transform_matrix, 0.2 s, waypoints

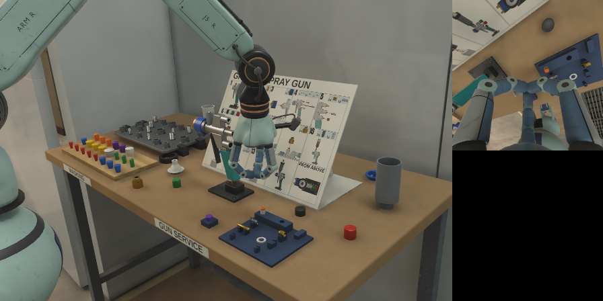R 447 -226 875, 3 8 -100, -87 -50 -6, 0, tips 0 -8 133, 6 3 132, -8 5 133. Base. Camera -167 -835 1268, 62 70 -35, 73 -68 -7
matrix: 0.501 -0.865 0.030 0.447 -0.864 -0.497 0.078 -0.226 -0.053 -0.065 -0.997 0.875; gripper: 0.000; thumb: 0.000 -0.008 0.133; index: 0.006 0.003 0.132; middle: -0.008 0.005 0.133
base: 0.000 0.000 0.000

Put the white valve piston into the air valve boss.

matrix: 0.498 -0.867 0.006 0.476 -0.864 -0.496 0.082 -0.182 -0.068 -0.046 -0.997 0.900; thumb: 0.000 -0.005 0.131; index: 0.003 0.002 0.130; middle: -0.003 0.001 0.129
